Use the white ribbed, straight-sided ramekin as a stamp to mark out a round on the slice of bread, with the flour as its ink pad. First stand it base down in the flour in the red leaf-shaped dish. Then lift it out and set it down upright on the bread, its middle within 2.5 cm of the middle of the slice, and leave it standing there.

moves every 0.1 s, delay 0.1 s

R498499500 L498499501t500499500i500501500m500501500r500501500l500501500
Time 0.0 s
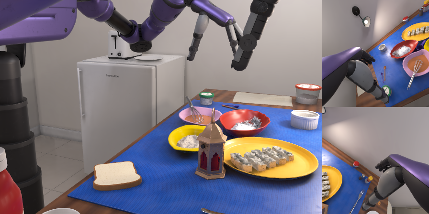C516 R560518384500600500592500460168t526482716i537682718m507683719r478684713l451681680e435498339 L557540578500600501408500539168t526519716i537318718m507317719r478316713l451319680e472528683

L503501497500499500500t500491501i500509501m500509500r500509500l500506504
L510503492500497500500t500487501i500514501m500512500r500512500l500508504
L517504486500495500500t500485501i500513500m500512500r500512500e528485491
L521504482499494499500t500487500i500511500m500512500r500512500e531488486
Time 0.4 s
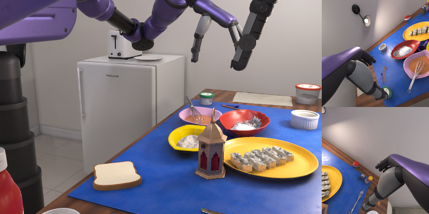C516 R560518384500600500592500460168t526482716i537682718m507683719r478684713l451681680e435498339 L560541575499600501407499536152t527507717i537330720m507327719r478327713l451326684e475526682

L523504481499493498500t500487500i500512500m500512500r500512500l500501501
R499499501 L526506479498493498500t500494500i500505500m500511500r500511500l500501501
L530507475497492498500t500496500i500505500m500505500r500505500l501504502
L532509471498491498500t500497500i500501500m500499500r500503500l501510504
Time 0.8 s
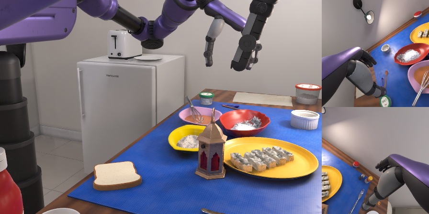C516 R560518384500600500592500460168t526482716i537682718m507683719r478684713l451681680e435498339 L571544566498600502403497526126t527494718i537342719m507342719r478341713l451328685e488523674

L536509467498490497500t500490500i500505500m500501500l501511505
L539510465499489497500t500496500i500502500m500502500l500503501
L539510465499490497500t500502500i501500500l500503501e532513448
L538510466499490496500i500498500e528508452
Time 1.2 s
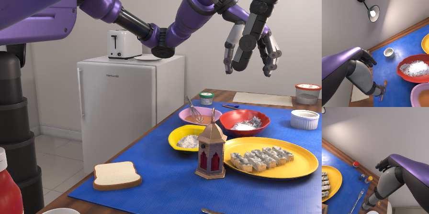C516 R561518384500600500592500460168t526482716i537682718m507683719r478684713l451681680e435498339 L589550550496600502400496508118t527488718i537345719m507343719r478343713l453341690e506532648

L539509467499489496500
L540510465498489496500
L541511464499489496500t500501500
L540511464499489496500
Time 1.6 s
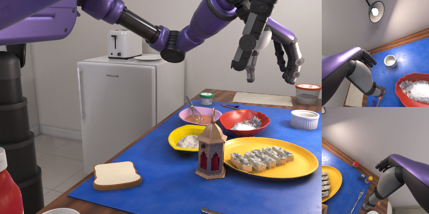C516 R561518384500600500592500460168t526482716i537682718m507683719r478684713l451681680e435498339 L605554538496600501400496492122t526492718i537344719m507344719r478343713l453344691e515534632

L540511465499489495500
L538512467499489495500e514499449
L531516472499491495500e510499458
L524519479499493495500
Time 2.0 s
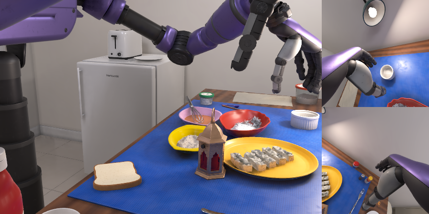C516 R561518384500600500592500460168t526482716i537682718m507683719r478684713l451681680e435498339 L622560523495600501403496476122t526492718i537344719m507344719r478343713l453344691e523533608

L513519488
L505515495499499495500
L500508500
hold
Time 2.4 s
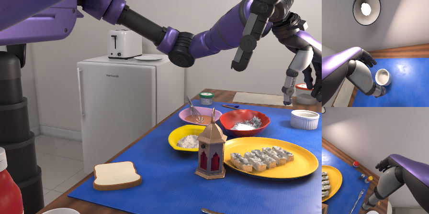C516 R561518384500600500592500460168t526482716i537682718m507683719r478684713l451681680e435498339 L628568519498600501404499471122t526492718i537344719m507344719r478343713l453344691e524534600

L498500500499500498500
hold
Lt500496500i500503500m500503500r500504500l499502500
L500504501t500495500i500505500m500505500r500505500
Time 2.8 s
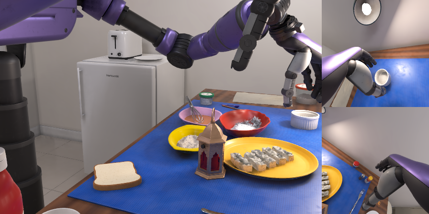C516 R561518384500600500592500460168t526482716i537682718m507683719r478684713l451681680e436498339 L627568518500600501404500471122t526492718i537344719m507344719r478343713l453344691e523535601

L501511501t500495500i500505500m500505500r500505500
L501518500t500499500i500501500m499500500r500504500
L500521500t500492500i500504500m500502500
L498520500t500498500i500502500m500503500l498493498
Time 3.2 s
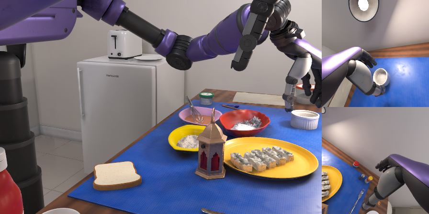C516 R561518384500600500592500460168t526482716i537682718m507683719r478684713l451681680e435498339 L628574518499600501404499471113t527487718i537349719m507348719r478349713l453352693e522537601

L498517500t500493500i500504500l498494498
L499512500t500502500i501500500
L499508501i500499500l501502500
L499503500i500499500l499494498
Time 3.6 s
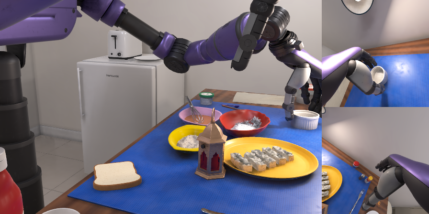C516 R561518384500600500592500460168t526482716i537682718m507683719r478684713l451681680e435498339 L628581519499600501404500471106t527484718i537351719m507351719r478350713l454355694e520540602

L499500500
Lt500501500
hold
hold
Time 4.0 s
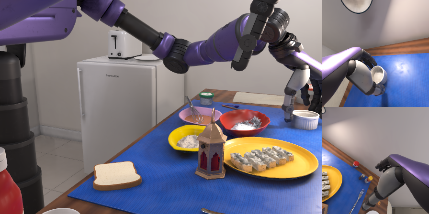C516 R561518384500600500592500460168t526482716i537682718m507683719r478684713l451681680e435498339 L628582518500600501404500471108t526485718i537351719m507351719r478350713l454353694e519541602

hold
L498498501
L498497501
hold
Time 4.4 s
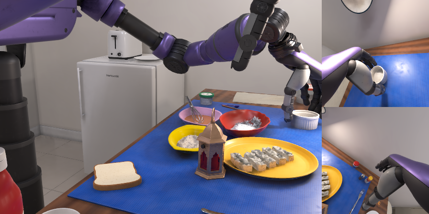C516 R561518384500600500592500460168t526482716i537682718m507683719r478684713l451681680e435498339 L628582519500600501404500471108t526485718i537351719m507351719r478350713l454353694e519541602

hold
L499499501
hold
Lt500492500i500508500m500508500r500508500l498497498
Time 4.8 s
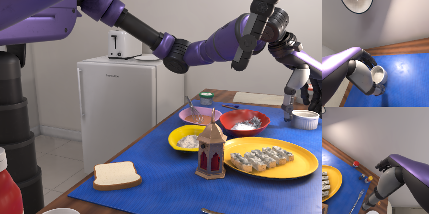C516 R561518384500600500592500460168t526482716i537682718m507683719r478684713l451681680e435498339 L628581519500600501404500471108t526485718i537351719m507351719r478350713l454353694e519541602

Lt500488500i500512500m500512500r500512500l498501498
Lt500488500i500512500m500512500r500512500
Lt500489500i500512500m500512500r500512500
Lt500502500i500505500m500505500r500505500l500506498
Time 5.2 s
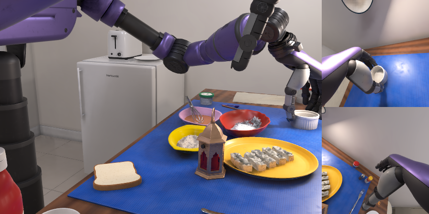C516 R561518384500600500592500460168t526482716i537682718m507683719r478684713l451681680e435498339 L628581519500600501404500471084t527474718i537363719m507364719r478363713l452355692e519541602

Lt500502500i500501500m500500499r500505500l500510499
Lt501489499i500505499m500501499l500510500
Lt502475497i500511499m500505499
Lt502465494i499517498m500508499
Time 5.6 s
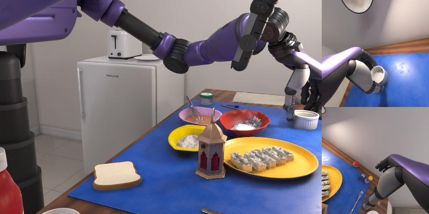C516 R561518384500600500592500460168t526482716i537682718m507683719r478684713l451681680e435498339 L628581519500600501404500471081t526473718i537365719m507367719r478369713l452365691e519541602

Li499518497m500508498
L499495500t502467494i499522497m500512498r500504500l500503500
L499486500
L497474500e509487491
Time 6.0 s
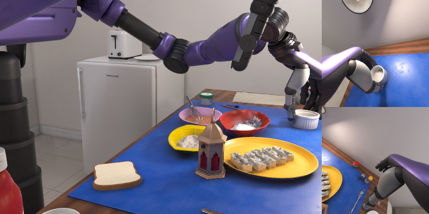C516 R561518384500600500592500460168t526482716i537682718m507683719r478684713l451681680e435498339 L628581519500600501404500471079t526470717i537364720m506367719r478372713l452368691e519541602

L491462499t502468494e511484491
L479461496e508489491
L464470492t502471495i499520497m501509498e503498491
L452483490t502473496i499520497m501508498e498506492
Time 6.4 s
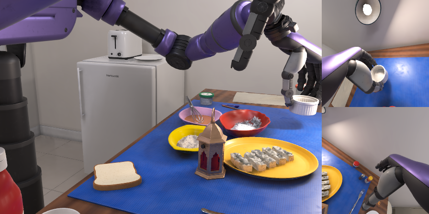C516 R560518384500600500592500460168t526482716i537682718m507683719r478684713l451681680e435498339 L619565517501600500404501471077t526470717i537364720m506370719r478373713l452369691e521537603

L447493489t502474496i499519497m501506498e495510492
L446498489t502476496i499518497e494511490
L446501488t502477497m501505499e494511487
L448501488t502478497i499517498e503498495
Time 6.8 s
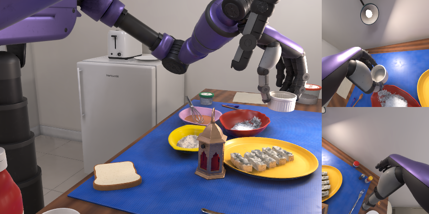C516 R561518384499600500592501460168t526482716i537682718m507683719r478684713l451681680e436497339 L597563512504600499404503471077t526470717i537364720m507370719r478373713l452369691e517543604

L453500488e519469511
L458500491i499516498e527451518
L462502494e523455513
L466506496t502479497e515469506
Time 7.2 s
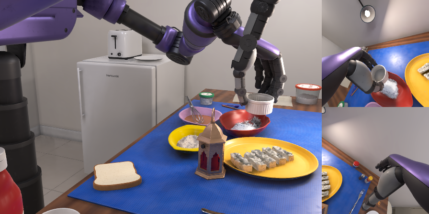C516 R561518384500600500592500460168t526482716i537682718m507683719r478684713l451681680e436498339 L580564508505600501405505470077t526470717i538364720m507370719r478373713l452369691e522533610

L477509497t502480497e509481502
L488510498m500504499e505490499
L495506500e503496497
L498501501e502499496
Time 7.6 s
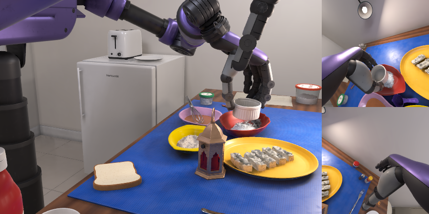C516 R561518384500600500592500460168t526482716i537682718m507683719r478684713l451681680e435498339 L572568507502600501404502471078t526471717i538364720m507370719r478373713l452369691e526524614

hold
hold
L498504503
L497511505
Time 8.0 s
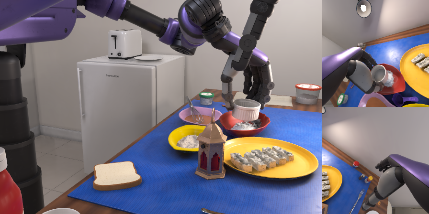C516 R560518384500600500592500460168t526482716i537682718m507683719r478684713l451681680e436498339 L571569507500600501404500471077t526471717i538364720m507370719r478373713l452369691e526524615

L497516505
L497516504
L498515503
L498512502
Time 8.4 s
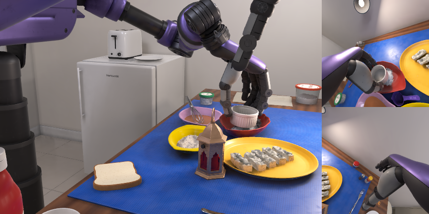C516 R561518384500600500592500460168t526482716i537682718m507683719r478684713l451681680e436498339 L571577509499600501404500471078t526471717i538364720m507370719r478373713l452369691e524527617

L499508501
L499505500
hold
Lt503480498i498516498m501505499
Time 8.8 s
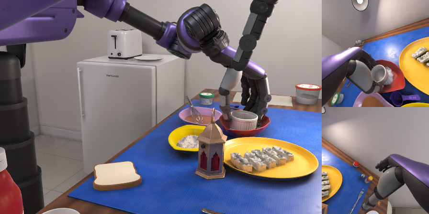C516 R560518384500600500592500460168t526482716i537682718m507683719r478684713l451681680e436498339 L571579509500600500404500471077t526470717i538364720m507370719r478373713l452369691e523528618

hold
hold
hold
L499501501t501487498i499510499m500503499
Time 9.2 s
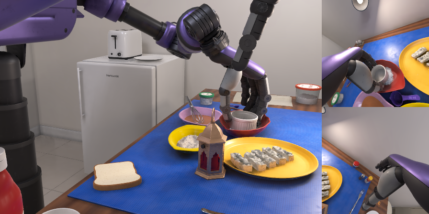C516 R560518384500600500592500460168t526482716i537682718m507683719r478684713l451681680e436498339 L571579509500600500404500471077t527471718i537364720m507370719r478373713l452369691e523528618

Lt500498500i500502500m500501500
L499500500t500501500i500499500m500499500r500499500l500499500
Lt500502500i500497500m500497500r500497500l500497500
Lt500503500i500496500m500496500r500495500l500495500
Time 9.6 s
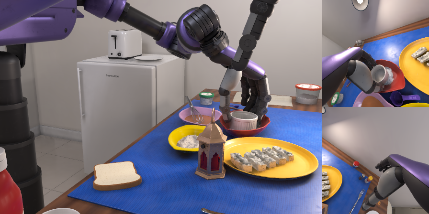C516 R560518384500600500592500460168t526482716i537682718m507683719r478684713l451681680e436498339 L571579509500600500404500471081t527473718i537363720m507369719r478373713l452369691e523528618

Lt500506500i500494500m500491500r500491500l500491500
Lt500507500i500494500m500490500r500486500l501489500
Lt500504500i500498500l500490500
Ll500494500
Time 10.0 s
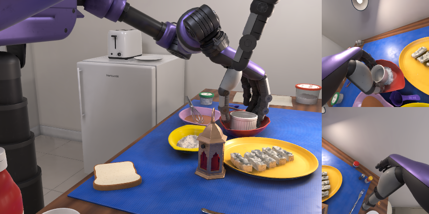C516 R560518384500600500592500460168t526482716i537682718m507683719r478684713l451681680e436498339 L571580509500600501404500471097t527479718i537356720m507358719r478358713l452356692e523528618

hold
hold
hold
hold
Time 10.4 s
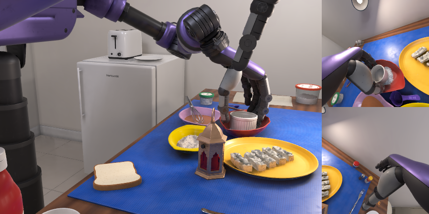C516 R561518384500600500592500460168t526482716i537682718m507683719r478684713l451681680e436498339 L571580509500600501404500471097t527480718i537357720m506357719r478357713l452353692e523528618

hold
Lt500498500m501501500r500501500l500499500
Lt500489500i500509500m501509500r500509500l500507500
Lt500487500i500512500m500512500r500512500l500510500
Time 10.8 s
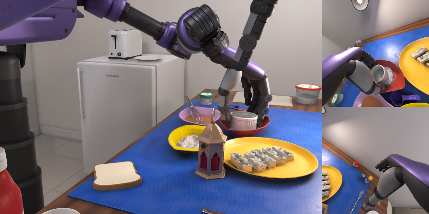C516 R561518384500600500592500460168t526482716i537682718m507683719r478684713l451681680e436498339 L571580509500600501404500471091t527476718i537359720m507360719r478359713l452354692e523528618

Lt499498500i500505500m500504500r500505500l500506499
Lt500493499i500503499r500501500l500503499
Lt501479497i499509498m500501499l500501500
Lt503466494i499516497m500506498
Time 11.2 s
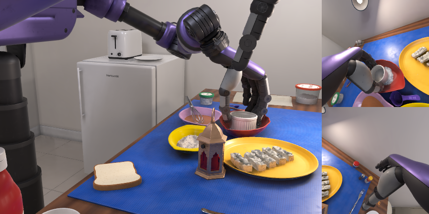C516 R561518384500600500592500460168t526482716i537682718m507683719r478684713l451681680e436498339 L571580509500600501404500471081t526471718i537363720m507364719r478365713l452362691e523528618

L499493501t503470494e503496495
L499484501t503469494i499523497m500510498r500505500l500504500e505492494
L496472498i499524497e508490490
L490463493500502500500e514478488
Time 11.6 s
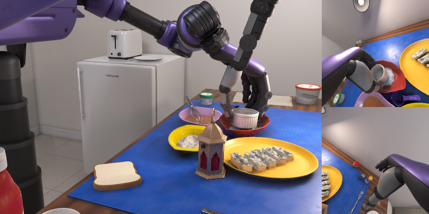C516 R561518384500600500592500460168t526482716i537682718m507683719r478684713l451681680e435498339 L571576509500600500404500471077t526467717i537361719m507365719r478368713l452365691e524527618

L478463485500505500500e520464487
L466472478501508500500e522456484
L456485472501510501500e520458480
L453493470500510502500e517461476
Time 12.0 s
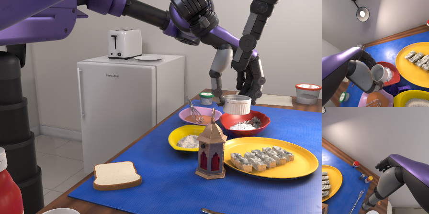C516 R560518384500600500592500460168t526482716i537682718m507683719r478684713l451681680e436498339 L558563500502600500402502481077t526467717i537361719m507366719r478370713l452366691e533509613

L453497470500510503500e516460474
L453498470500511503500e515457471
L453498469500511503500e513455466
L453498467500511503500e511454462
